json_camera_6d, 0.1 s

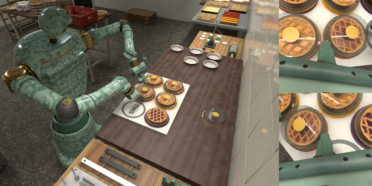R 18 29 1082, 57 36 73, 48 58 -66, 0. L 37 -77 1202, 48 86 19, -66 50 -56, 0. Base. Camera 790, 0 -75 -66
{"right": {"position": [0.018, 0.029, 1.082], "rotation": [0.668, -0.727, -0.161, 0.475, 0.583, -0.659], "gripper": 0.000}, "left": {"position": [0.037, -0.077, 1.202], "rotation": [0.578, -0.143, -0.804, -0.660, 0.498, -0.562], "gripper": 0.000}, "base": [0.000, 0.000, 0.000]}

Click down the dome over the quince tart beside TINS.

{"right": {"position": [0.018, 0.024, 1.078], "rotation": [0.668, -0.727, -0.161, 0.476, 0.583, -0.658], "gripper": 0.000}, "left": {"position": [0.037, -0.082, 1.197], "rotation": [0.578, -0.143, -0.804, -0.660, 0.498, -0.563], "gripper": 0.000}, "base": [0.000, 0.000, 0.000]}
